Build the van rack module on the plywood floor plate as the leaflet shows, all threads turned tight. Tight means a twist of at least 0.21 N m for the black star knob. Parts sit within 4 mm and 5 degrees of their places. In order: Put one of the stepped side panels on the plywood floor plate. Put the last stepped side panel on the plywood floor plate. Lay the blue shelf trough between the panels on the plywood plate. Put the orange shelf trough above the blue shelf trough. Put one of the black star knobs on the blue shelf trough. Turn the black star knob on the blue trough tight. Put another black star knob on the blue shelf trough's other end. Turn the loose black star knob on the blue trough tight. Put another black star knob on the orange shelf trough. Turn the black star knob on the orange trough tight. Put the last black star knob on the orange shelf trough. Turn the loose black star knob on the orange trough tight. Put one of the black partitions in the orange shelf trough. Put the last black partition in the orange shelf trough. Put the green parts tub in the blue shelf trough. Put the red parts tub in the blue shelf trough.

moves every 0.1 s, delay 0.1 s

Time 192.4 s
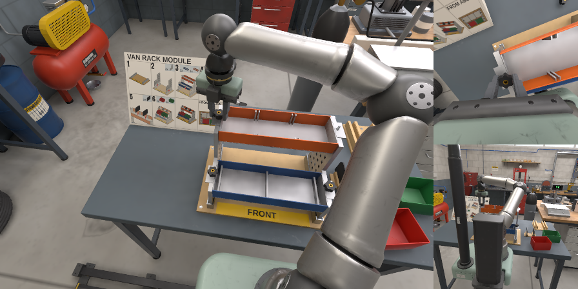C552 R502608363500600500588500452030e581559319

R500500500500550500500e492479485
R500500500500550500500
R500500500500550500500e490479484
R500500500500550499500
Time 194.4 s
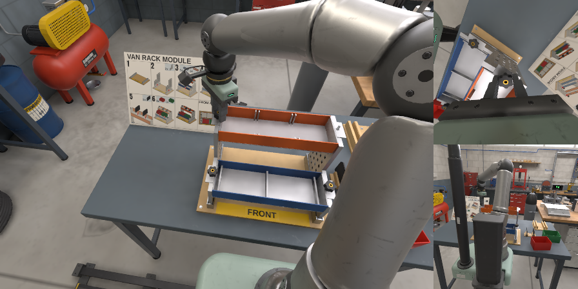C552 R502608363500600500458500591030e550526290

R500500500500537500500e495498497
R500500500500532500500
R500500500500523500500
R500500499500512500500
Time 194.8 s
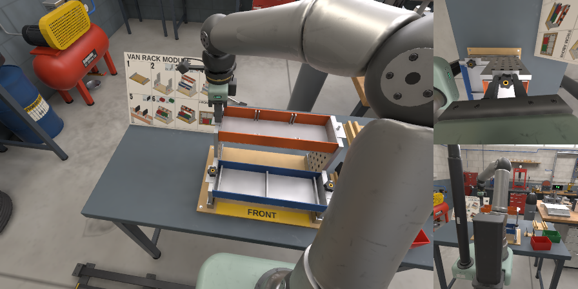C552 R502608363500600500511500599029e547525288

hold
hold
R501500499500502500511
hold
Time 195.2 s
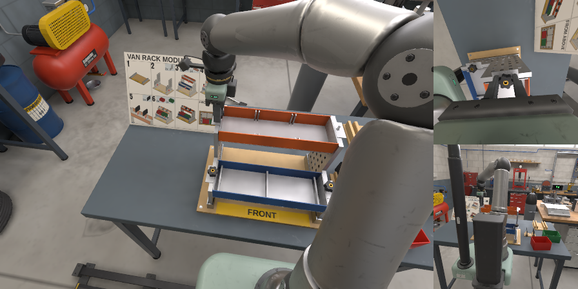C552 R502608363500600500520500598029e546525288

hold
hold
R500499501
R500493500
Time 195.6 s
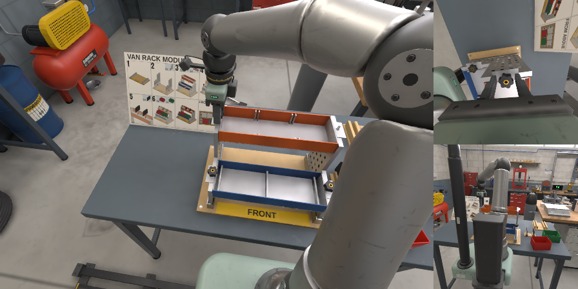C552 R502608363500600500521500598040e546525288

R501486500500500500506
R505480501500499501500
R512479504499497502500
R524485507499495503500
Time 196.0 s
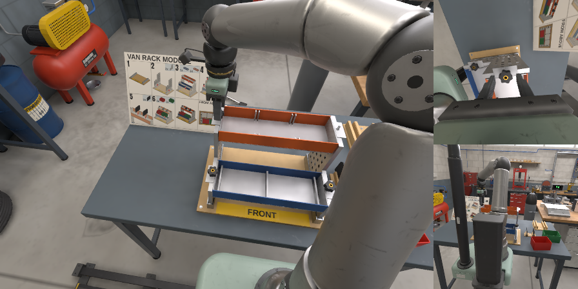C552 R503603363500600500521500598046e546524286

R535494510499493504500
R543501512498491505500e519503503
R547506514498490505500e524506507
R549508515499489505500
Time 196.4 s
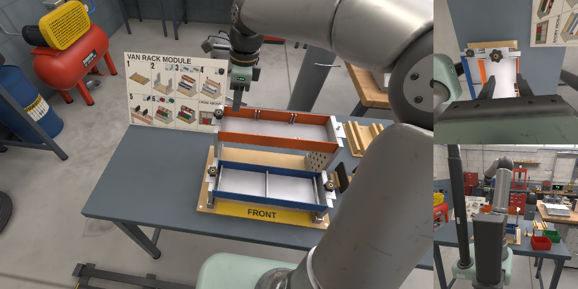C552 R517599367494600498510503599046e552524285

R549507514499489506500
R549507514499490506500
R549508514499490506500
R549509513500490506500
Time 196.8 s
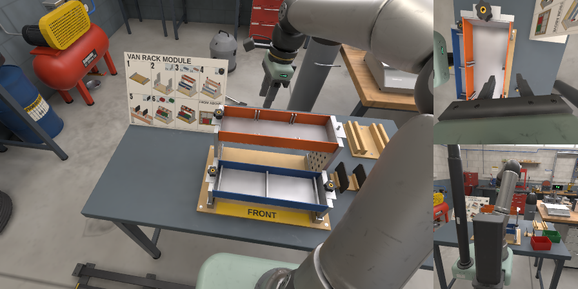C552 R539602373485599494494505600046e562527289

R548511513500490506500e532518514
R543517512500491505500e531520515
R536525511500492504500e527521515
R528535508500494503500
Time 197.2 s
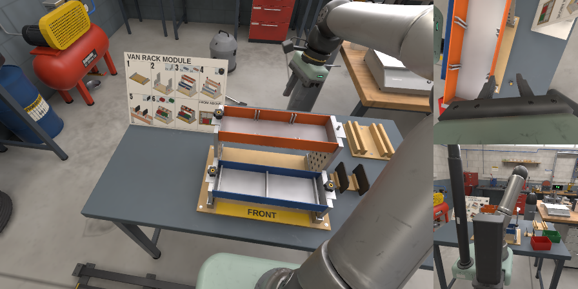C552 R560608379477597491479504598046e575535295

R523543507500495503500
R519547506500496503500
R517549505501497502500
R517550504501497502500e520524513
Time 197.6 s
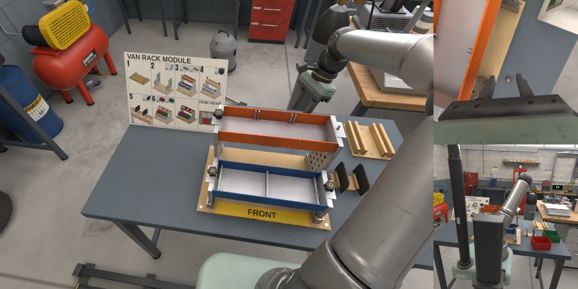C552 R571625382473596489470503595046e585544301

R517549504500497502500e521528514
R516547505500497502500
R513542504501497501500
R509532503501498501500
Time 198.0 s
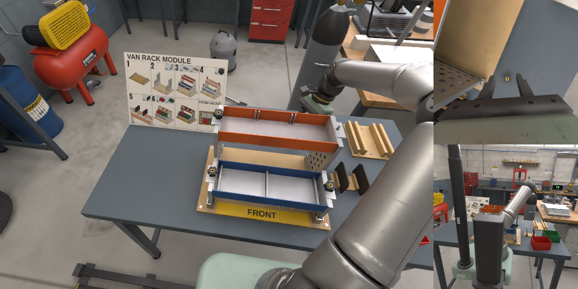C552 R578647384471595488466501594046e593556307

R506522502
R503511501
R500504500
hold
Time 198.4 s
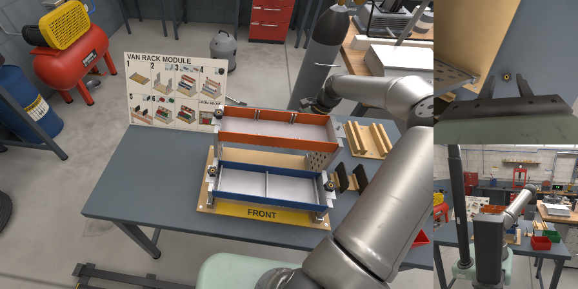C552 R581658384470595488464500593046e596562310

hold
hold
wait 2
R501508500
R502517501
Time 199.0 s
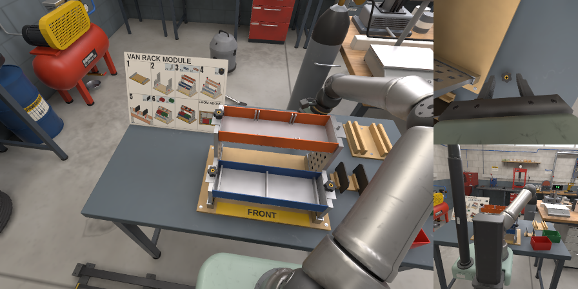C552 R581658385470595488464500593046e596562310

R502523502
R501524501e506515506
R500519500
R499513499
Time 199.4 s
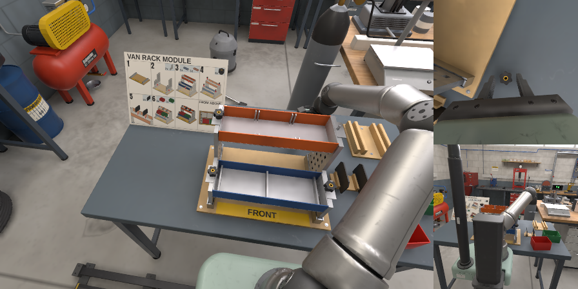C552 R581668385470595488464500593046e598567313

R498507499
hold
hold
R500499500500499500460
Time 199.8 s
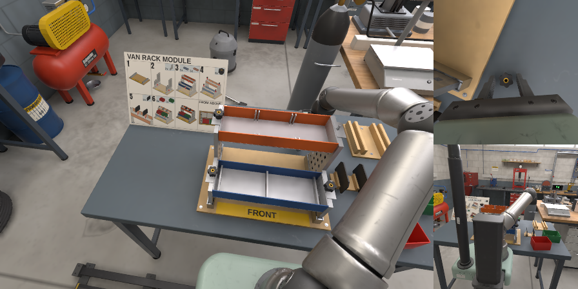C552 R581670385470595488464500593046e598569313

R500499500500499500460
R500500501500500500466
hold
hold
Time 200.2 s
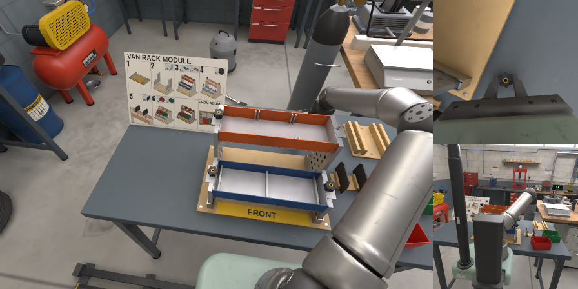C552 R581670385470595488463500593030e598569314

hold
R500494499
R500486499
R500473498
R500462497500499500500
